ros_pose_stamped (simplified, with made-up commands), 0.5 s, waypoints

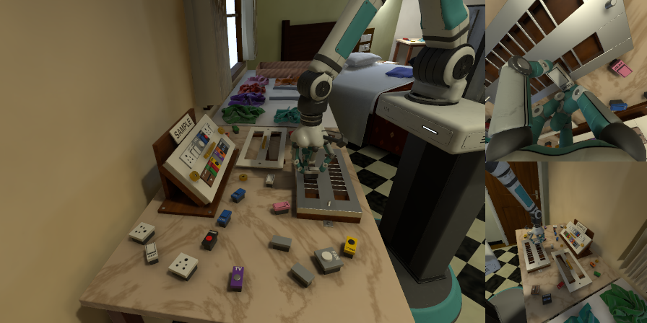R 490 62 873, 0 -1 -100, 95 -31 0, 35, tips 0 -47 147, -20 7 91, 9 12 147, -9 12 147, 14 4 118. Base. Camera 779 684 1294, -13 -85 -51, -98 17 -5
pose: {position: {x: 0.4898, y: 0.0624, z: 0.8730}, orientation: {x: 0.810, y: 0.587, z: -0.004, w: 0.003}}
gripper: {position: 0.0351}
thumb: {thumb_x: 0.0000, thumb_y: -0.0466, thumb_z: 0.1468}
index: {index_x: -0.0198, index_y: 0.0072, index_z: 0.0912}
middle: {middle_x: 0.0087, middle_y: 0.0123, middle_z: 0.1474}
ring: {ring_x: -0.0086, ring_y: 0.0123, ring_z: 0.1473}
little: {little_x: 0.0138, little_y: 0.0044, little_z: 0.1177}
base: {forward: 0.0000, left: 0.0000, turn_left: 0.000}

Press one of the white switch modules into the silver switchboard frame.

pose: {position: {x: 0.4903, y: 0.0633, z: 0.8720}, orientation: {x: 0.814, y: 0.581, z: -0.003, w: 0.001}}
gripper: {position: 0.0203}
thumb: {thumb_x: 0.0000, thumb_y: -0.0400, thumb_z: 0.1455}
index: {index_x: -0.0196, index_y: 0.0067, index_z: 0.0928}
middle: {middle_x: 0.0087, middle_y: 0.0079, middle_z: 0.1457}
ring: {ring_x: -0.0086, ring_y: 0.0080, ring_z: 0.1455}
little: {little_x: 0.0166, little_y: 0.0053, little_z: 0.1136}
